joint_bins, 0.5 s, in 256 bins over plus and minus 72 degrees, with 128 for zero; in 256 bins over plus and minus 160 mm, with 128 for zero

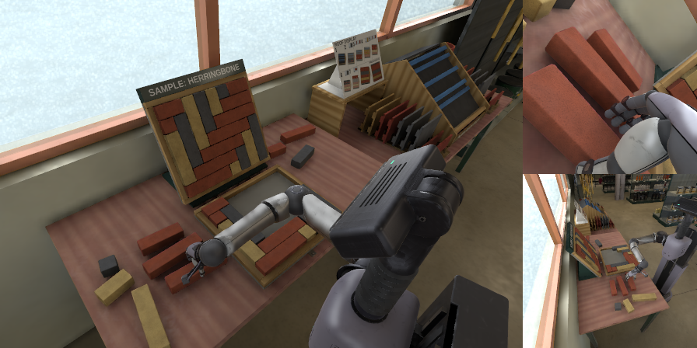R joints 81 29 88 103 -136 -90 97, 523 -17 844, 0 0 -100, 93 -35 0, 59, tips 13 4 105, 18 76 106, 3 75 106, -11 73 102. Torso joints 717. Base. Camera 100 357 1720, 37 -65 -66, -84 -54 6

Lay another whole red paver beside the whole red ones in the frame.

127 128 127 128 127 129 129 147 128 131 128 128 125 128 128 127 128 128 128 128 128 128 128 128
